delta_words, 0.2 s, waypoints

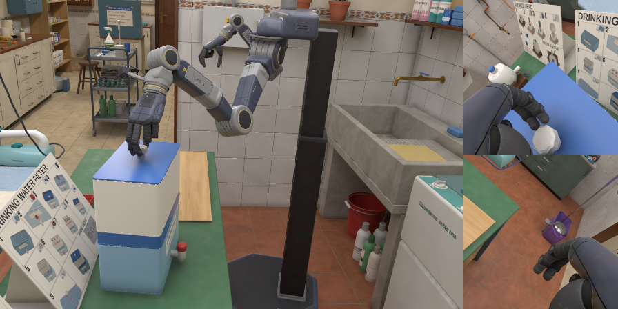R -80 340 2028, 0 100 0, -98 0 -18, 53, tips 15 13 124, 24 81 126, 7 81 125, -10 40 66, -21 39 59. L -211 388 996, -1 100 0, 22 0 97, 39, tips 14 -20 124, 24 -74 125, 6 -74 125, -10 -42 63, -22 -40 57. Base. Camera 740, 2 37 93, 100 -6 0

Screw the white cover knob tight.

R right 0 close 1t500500500i501500500m500500500r500500500l500500500 L right 0 ccw 27t500500500i500499500m500500500r500500502l500499501 B500500500
